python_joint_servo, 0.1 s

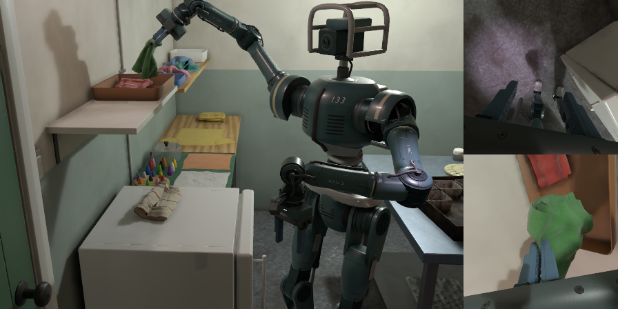R joints 4 131 18 81 -85 80 -45, 435 -558 634, 54 -52 -66, -47 45 -76, 4. L joints 64 42 -66 96 72 -98 50, 483 215 156, 0 0 -100, 3 -100 0, 67. Torso joints 503. Base. Camera 1286 964 773, -59 -74 -32, -78 63 0
right.servo_j([0.078, 2.281, 0.323, 1.418, -1.486, 1.391, -0.788])
right.gripper.move(0.004)
left.servo_j([1.125, 0.741, -1.156, 1.674, 1.257, -1.702, 0.871])
left.gripper.move(0.067)
torso.move(0.503)
base.move(0.000, 0.000, 0.000)

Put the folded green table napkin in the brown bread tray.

right.servo_j([-0.010, 2.281, 0.332, 1.312, -1.501, 1.311, -0.840])
right.gripper.move(0.006)
